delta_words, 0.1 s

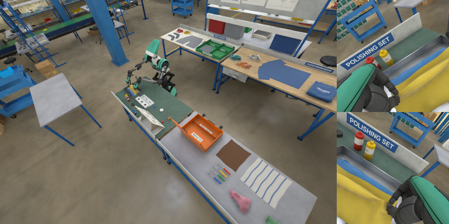R -879 1570 1958, 9 98 -16, -70 -5 -71, 0, tips 16 42 122, 16 57 124, 7 45 62, -10 43 56, -22 41 51. L -749 1566 1818, -15 98 11, 79 5 60, 0, tips 14 -35 124, 17 -49 124, 6 -45 62, -10 -43 56, -22 -42 51. Base. Camera 1656, -9 78 62, 99 12 0

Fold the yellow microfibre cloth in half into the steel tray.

R left 9 down 8 near 8t501513495i503486494m500500500r500500500l500500500 L left 8 down 9 near 9 tipaway 0t503480493i503516492m500500500r500500500l500500500
